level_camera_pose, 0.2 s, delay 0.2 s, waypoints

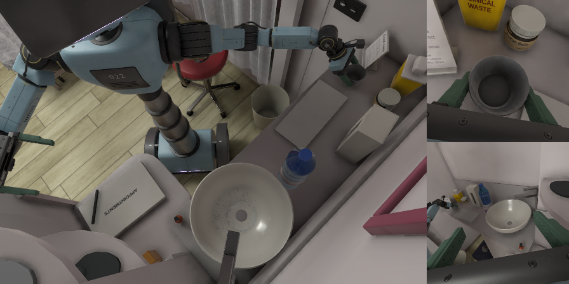R -478 584 160, 95 30 -11, -11 -1 -99, 110. L 441 1022 617, 61 71 -34, -49 0 -87, 77. Camera 1134, -11 94 33, 99 12 0
R381646290595530489489499401110 L610756404561571466451500413077

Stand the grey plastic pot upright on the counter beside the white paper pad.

L611761404561571466451501413072
